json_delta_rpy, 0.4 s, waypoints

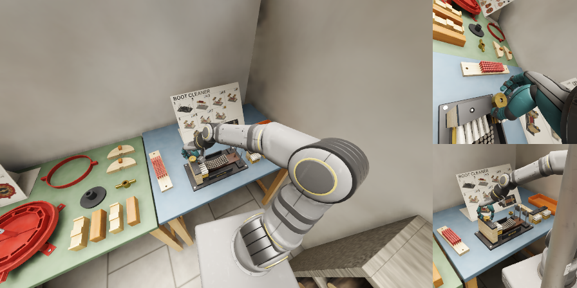R 416 154 146, 0 0 -100, 65 76 0, 39, tips 13 13 105, 20 65 105, 5 65 105. Base. Camera 16 140 658, 66 -16 -74, -23 -97 0

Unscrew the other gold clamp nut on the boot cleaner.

{"arm": {"position": {"x": -0.6, "y": -1.5, "z": -6.2}, "rotation": {"roll": -0.4, "pitch": 0.3, "yaw": -40.3}, "thumb": {"thumb_x": 0.1, "thumb_y": 0.1, "thumb_z": 0.0}, "index": {"index_x": 0.0, "index_y": 0.1, "index_z": 0.0}}, "base": {"forward": 0.8, "left": -0.1, "turn_left": 0.0}}
